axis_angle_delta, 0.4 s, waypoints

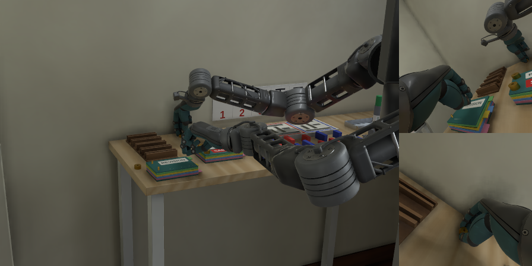R 619 -445 15, 1 1 -100, 41 -91 0, 10, tips 15 35 124, 24 61 125, 6 60 125, -10 40 62. L 593 -128 66, 57 -34 -75, -64 39 -67, 0, tips 15 -41 124, 24 -50 125, 6 -50 125, -10 -41 60. Base. Camera 578 1203 541, -1 -95 -30, -100 1 2

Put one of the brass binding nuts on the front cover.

right position: 0.2 0.9 4.1; rotation: 0.00 -0.01 1.00 3.9; gripper: 0.0; thumb: 0.1 1.3 -0.4; index: -0.1 -0.7 -0.2; middle: -0.1 -0.6 -0.2; ring: 0.0 0.1 -0.5
left position: 0.0 0.0 0.0; thumb: 0.0 -0.3 -0.1; index: -0.1 0.2 -0.1; middle: 0.0 0.2 -0.1; ring: 0.0 0.0 0.1
base: 0.0 0.0 0.0
